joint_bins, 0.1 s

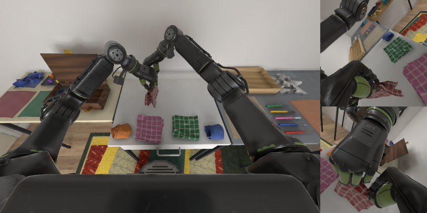R joints 77 3 -58 49 90 -83 -49, 564 47 969, -7 0 -100, 0 100 0, 0, tips 15 34 124, 19 49 125, 4 48 125, -13 47 121, -28 49 109. L joints 60 28 -46 100 79 -84 -36, 479 51 970, 16 -1 -99, 1 100 0, 0, tips 14 -39 125, 22 -53 126, 4 -50 127, -13 -48 122, -28 -49 109. Torso joints 400. Base. Head 0 55. Camera 96 1 1362, 57 0 -82, 0 -100 0

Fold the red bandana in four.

128 125 128 125 127 129 128 0 128 128 128 128 128 128 128 128 128 128 128 128 128 128 128 126 131 129 129 129 128 126 0 128 128 128 128 128 128 128 128 128 128 128 128 128 128 128 128 128 128 128 128 128
